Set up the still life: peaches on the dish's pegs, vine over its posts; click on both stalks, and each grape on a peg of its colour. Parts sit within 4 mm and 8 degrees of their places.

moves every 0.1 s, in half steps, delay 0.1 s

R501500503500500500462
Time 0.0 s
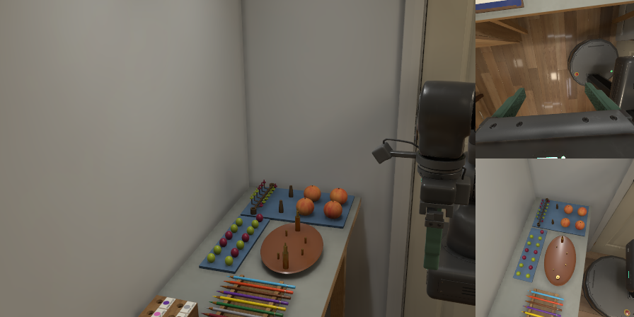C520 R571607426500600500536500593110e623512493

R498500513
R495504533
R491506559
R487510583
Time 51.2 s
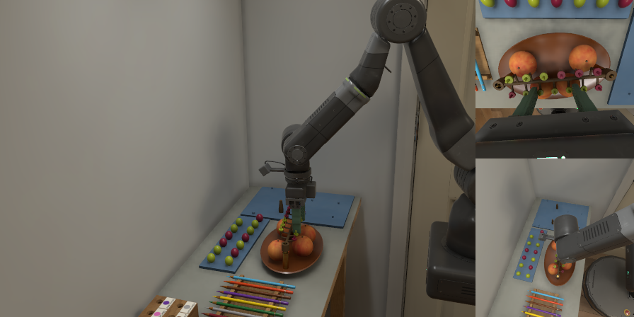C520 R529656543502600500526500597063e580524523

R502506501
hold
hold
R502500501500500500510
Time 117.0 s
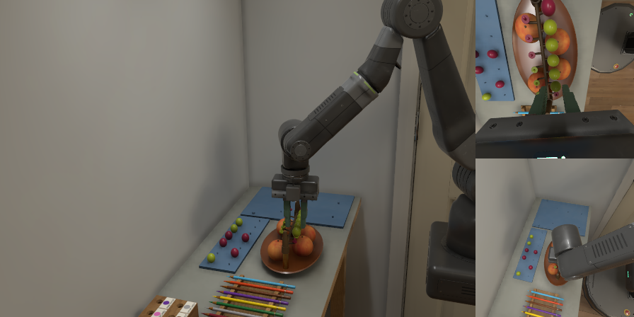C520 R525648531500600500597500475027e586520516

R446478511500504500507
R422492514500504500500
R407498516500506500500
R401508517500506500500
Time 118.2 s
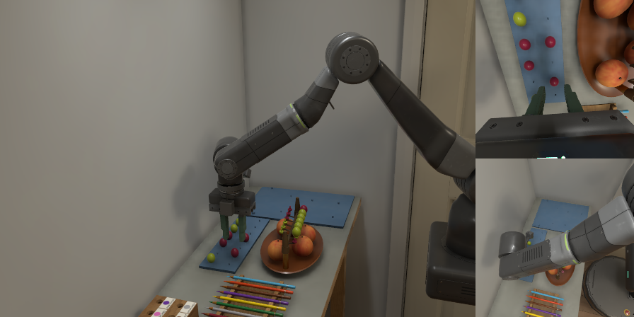C520 R486662537500600500594500465034e555544520

hold
hold
hold
R502512501
R502528501
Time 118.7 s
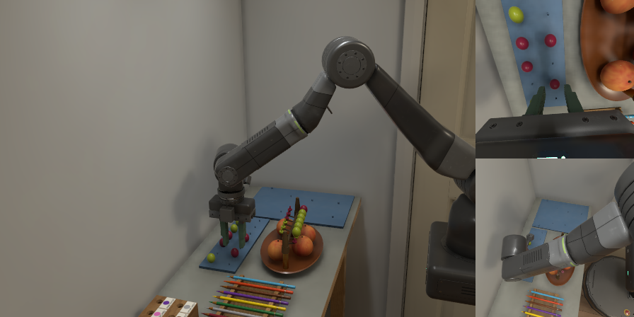C520 R486665537500600500594500466034e554545520

R503534502
R503528502
R503516499
hold
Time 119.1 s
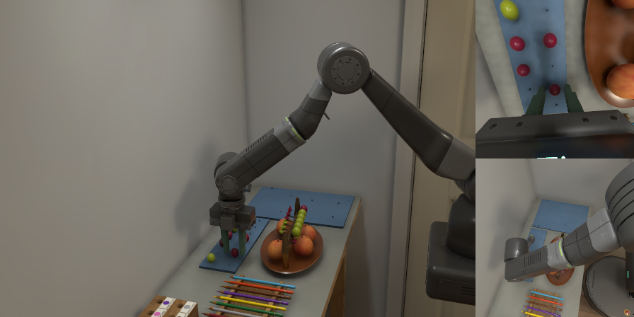C520 R486671537500600500594500466034e551549520

hold
R502498501500502500466
hold
R502498501500500500500
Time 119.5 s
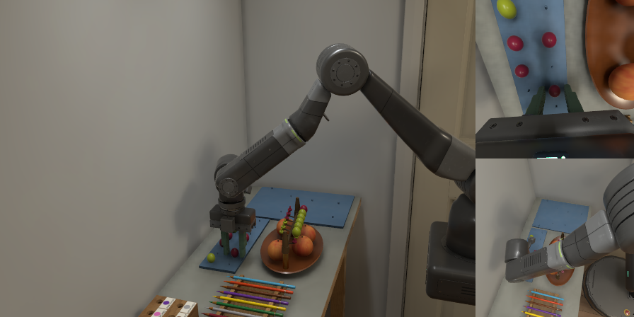C520 R486672537500600500594500465034e551549520

hold
hold
hold
R502496501
R502480501
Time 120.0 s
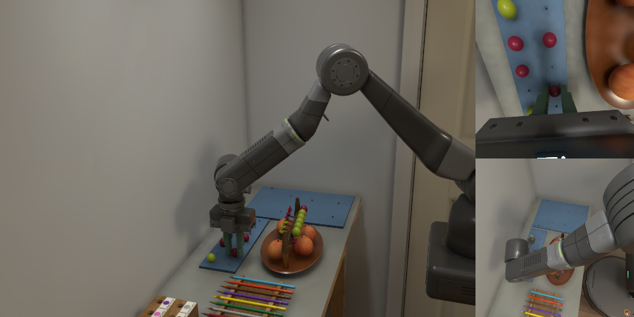C520 R486672537500600500594500465020e551549520

R503458499
R506432499
R511414498500498500500
R521404495500496500500
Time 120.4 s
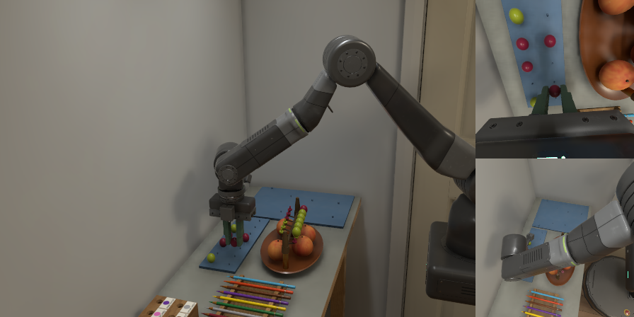C520 R486662537500600500594500465020e554545520

R531404490500494500500
R546414486
R561428481501496498500
R577452476501494498500
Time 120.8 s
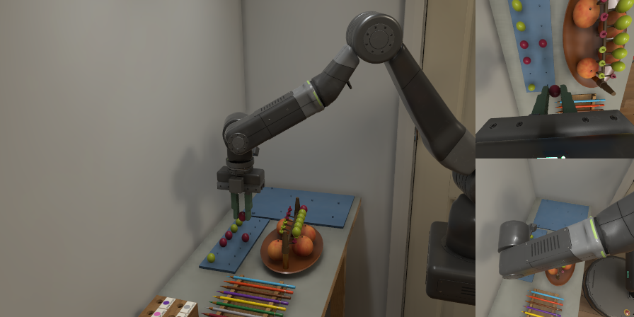C520 R494643535499600500595501468020e567533518

R589474469498494499500
R595490468498494499500
R592498469
R579506474500496500500
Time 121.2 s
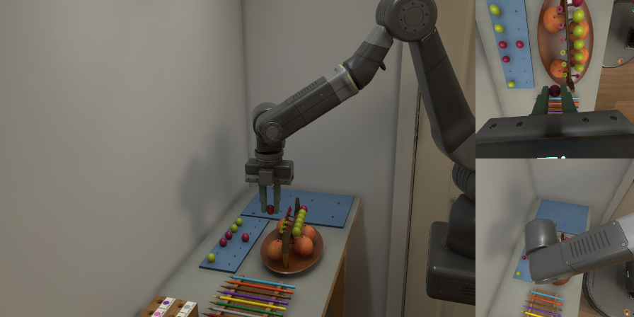C520 R513638528500600500596500473020e582522516

R560516480
R538536487500498500500
R522552493
R509552497
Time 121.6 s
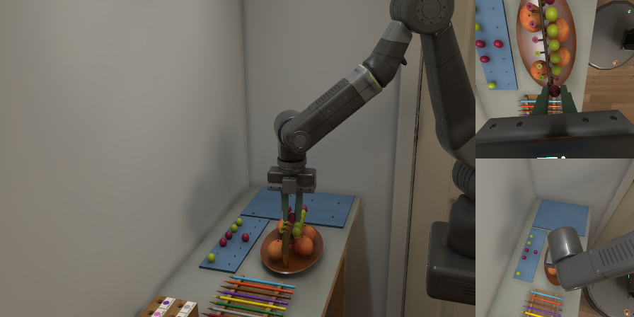C520 R524643524500600500597500474020e589519514

R504540501
R502522501
hold
hold
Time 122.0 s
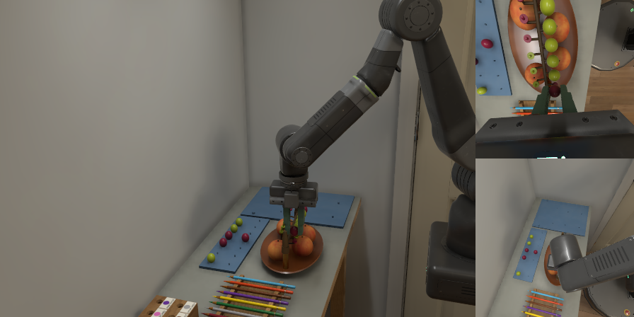C520 R524651524500600500597500474020e583522513

hold
R503504499
R504510498
R504514498
R503514499
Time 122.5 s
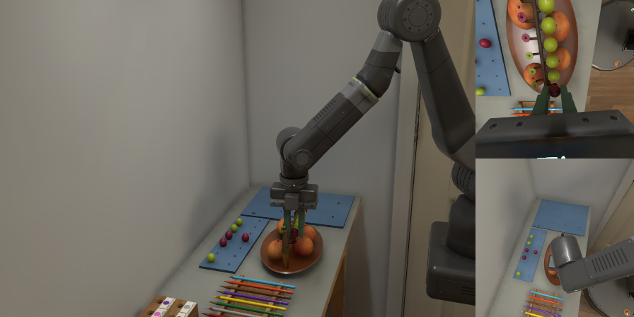C520 R524652524500600500597500474020e583522513

R502514501
R502514501
R503516499
R503522499
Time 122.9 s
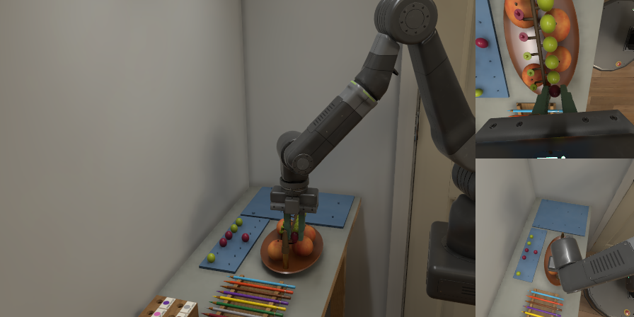C520 R524654524499600500597501474020e581523513

R502522501
R502522501
hold
hold
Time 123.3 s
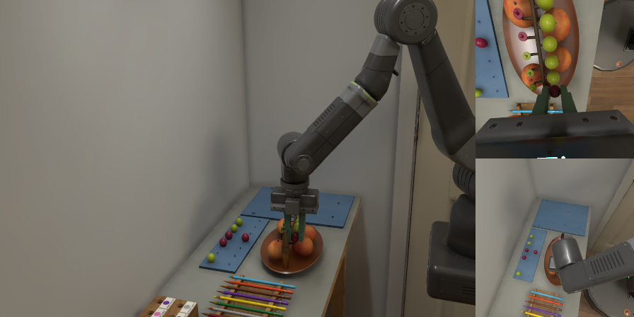C520 R525655524499600500597501474020e580523513

R502510501
R502500501498500499510
R502498501498500499507
R502498501500500500500
hold
